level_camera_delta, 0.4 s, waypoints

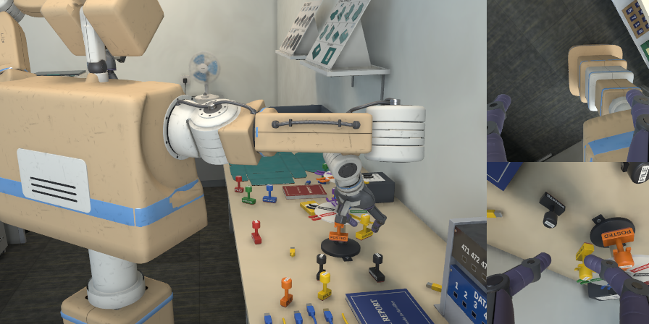R 279 488 1043, 34 84 43, -78 0 62, 37, tips 0 -27 146, 0 26 147. L -384 222 1282, 0 100 0, 86 0 -50, 126, tips 0 75 146, 0 -74 147. Base. Camera 635, -1 29 96, 100 3 0

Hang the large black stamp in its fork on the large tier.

R520547476506502495501t500500500i500500500 L499500500 B500500500
